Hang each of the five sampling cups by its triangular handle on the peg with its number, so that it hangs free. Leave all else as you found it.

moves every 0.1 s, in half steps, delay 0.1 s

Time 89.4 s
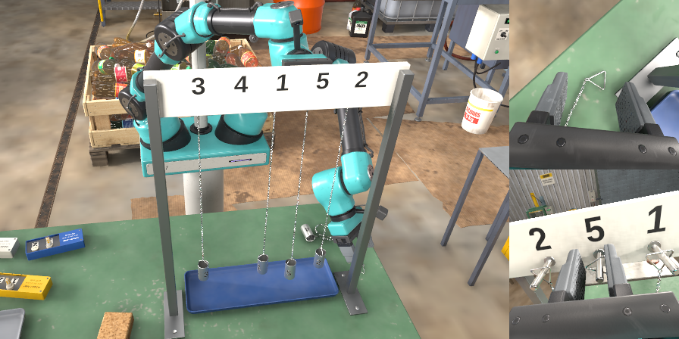C537 R532590437517486402401500483026 L578717453544581461434500425060

hold
hold
hold
hold
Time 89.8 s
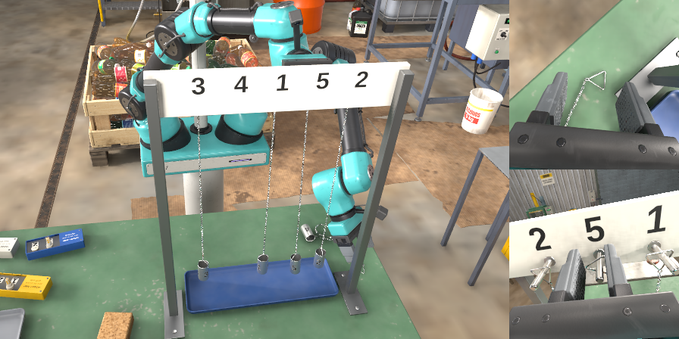C537 R532590437517486402401500483026 L578717453544581461434500425060

hold
hold
hold
hold
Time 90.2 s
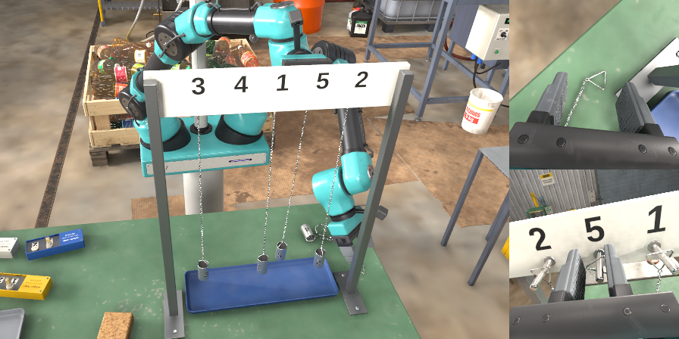C537 R532590437517486402401500483026 L578717453544581461434500425060

hold
hold
hold
hold
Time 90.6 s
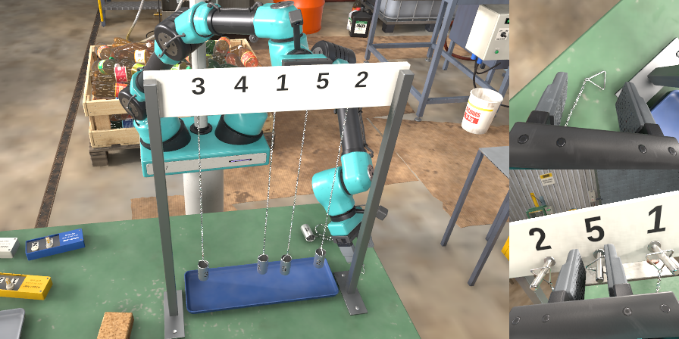C537 R532590437517486402401500483026 L578717453544581461434500425060

hold
hold
hold
hold
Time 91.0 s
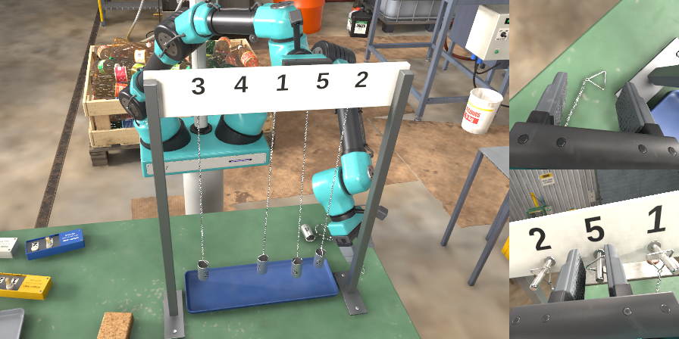C537 R532590437517486402401500483026 L578717453544581461434500425060

hold
hold
hold
R500500500500500502519
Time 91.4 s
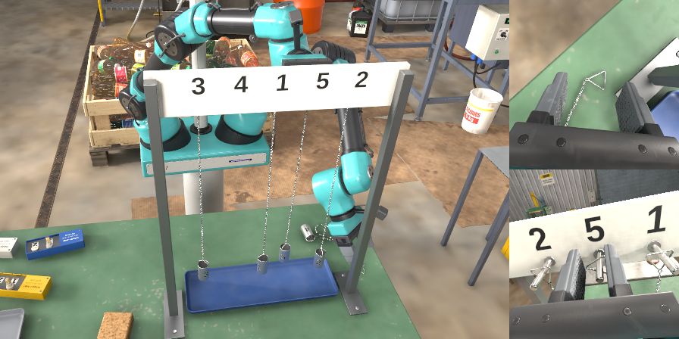C537 R532590437517486402401500483026 L578717453544581461434500425060

hold
hold
hold
hold
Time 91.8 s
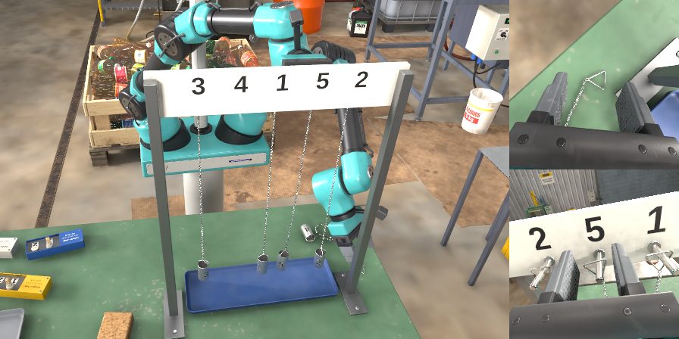C537 R532590437517486402401499483045 L578717453544581461434500425060

hold
hold
hold
R497500510
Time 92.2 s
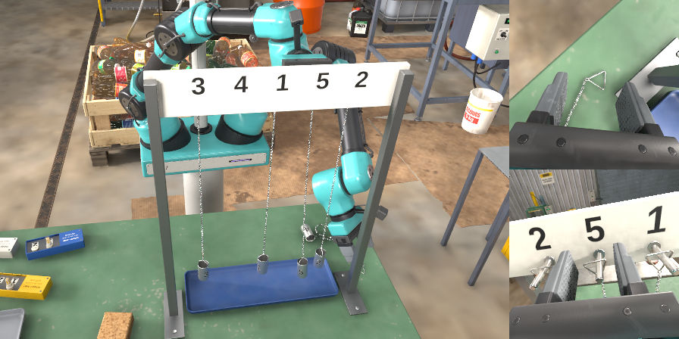C537 R532590437517486402401499483045 L578717453544581461434500425060

R495500524
R491498549
R488500565
R482500567501496510500
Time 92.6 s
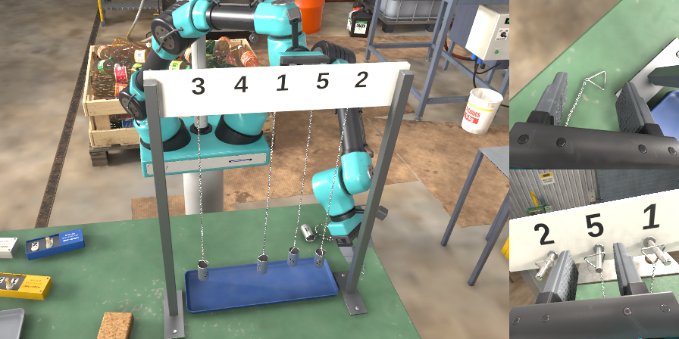C537 R531590442517486402402499483045 L578717453544581461434500425060

R481506553501494524500
R472510538496496540500
R467516522491496553500
R457518514486496567500
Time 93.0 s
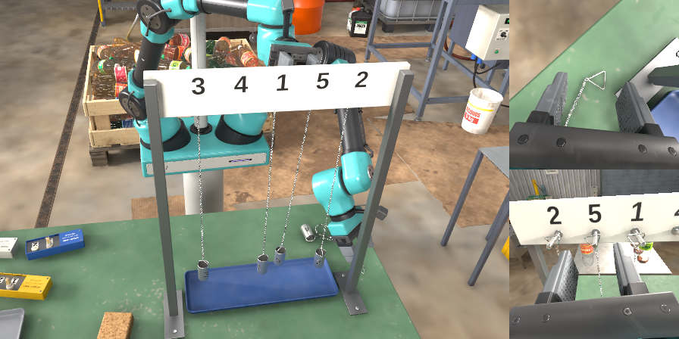C537 R527591454522488403404483480045 L578717453544581461434500425060

R449520513482498577500
R445522513479498581500
R445524515477496581500
R445524515476496579500
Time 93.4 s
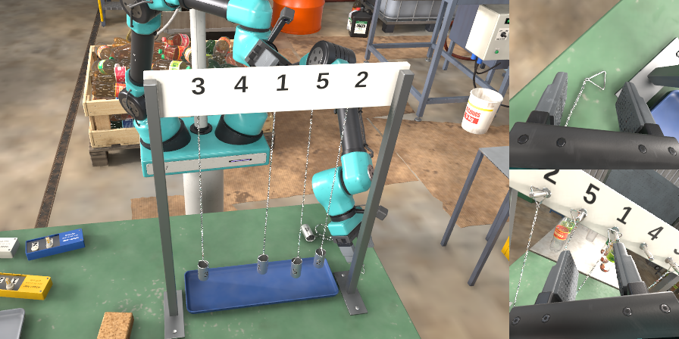C537 R516595457530490405428432484045 L578717453544581461434500425060

R443522513474496580500
R445522513472496578500
R443522513472496576500
R443524513472496574500
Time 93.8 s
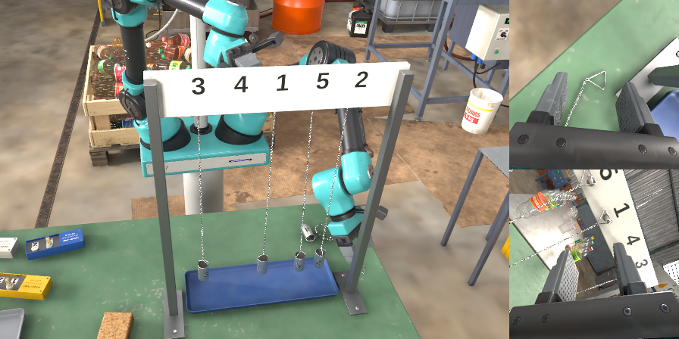C537 R504600460538492408479402500045 L578717453544581461434500425060

R445522515470494572500
R445524513468494572500
R445522513466494570500
R445524513466494570500
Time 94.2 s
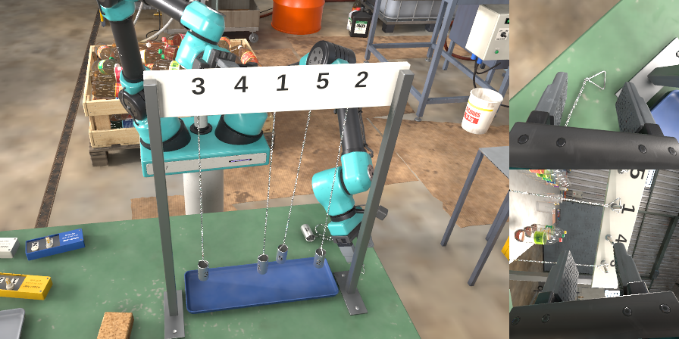C537 R492605464545494411534409523045 L578717453544581461434500425060

R443522515464494570500
R445522515464492568500
R443524513464492568500
R445524513464494564500
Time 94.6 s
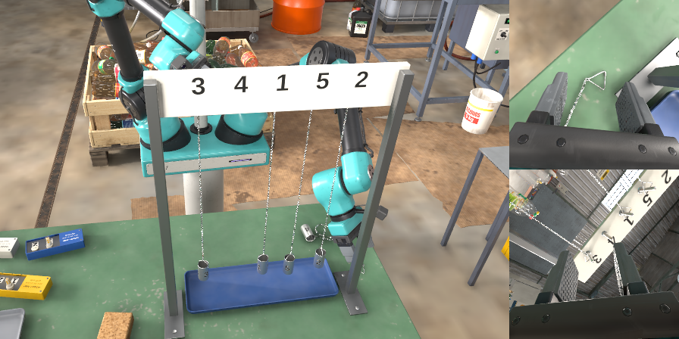C537 R481609466551496414568441544045 L578717453544581461434500425060

R445522515461492562500
R443522515460492564500
R445522513461492562500
R445524513461492560500
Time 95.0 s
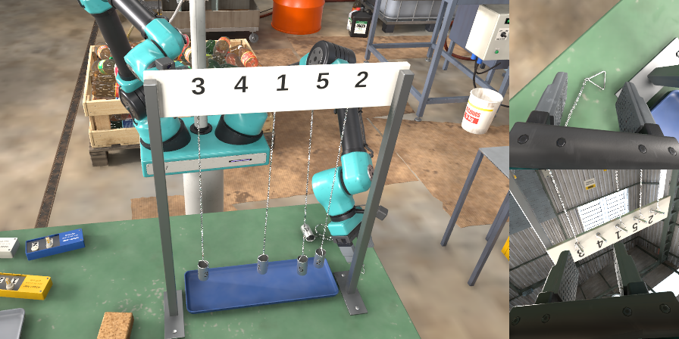C537 R467615470558499419581503558045 L578717453544581461434500425060

R445524513459492560500
R445522513459494558500
R443522515459494558500
R443522515457494558500
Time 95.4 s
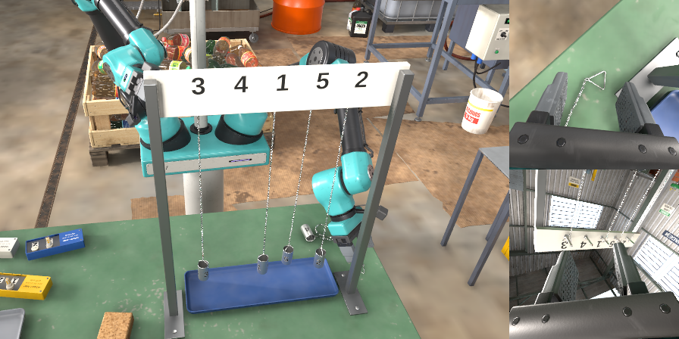C537 R457619472562502422568549555045 L578717453544581461434500425060

R445524513457494556500
R445524513457494556500
R445522513457496554500
R443522515457496554500
